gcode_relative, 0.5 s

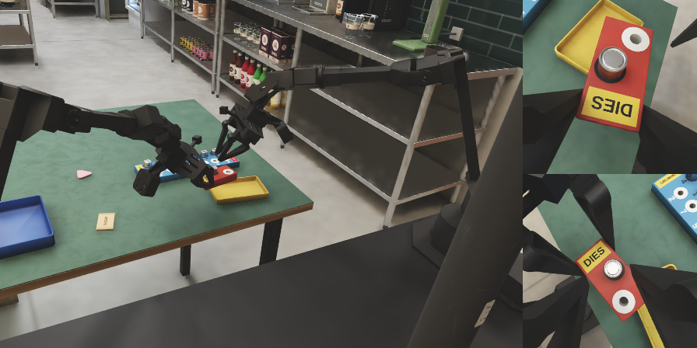R 427 -47 951, 13 50 -86, 96 -27 -1, 36. L 419 -1 894, 14 -60 -79, -97 -23 1, 44. Camera -365 344 1422, 73 -46 -50, -48 -87 11

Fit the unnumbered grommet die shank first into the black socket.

T1 G91 G1 X-26.7 Y-50.8 Z51.5 A0.0 B0.0 C-0.2 S36.4
T2 G91 G1 X35.8 Y-56.7 Z-9.2 A-0.9 B0.0 C-6.0 S39.3
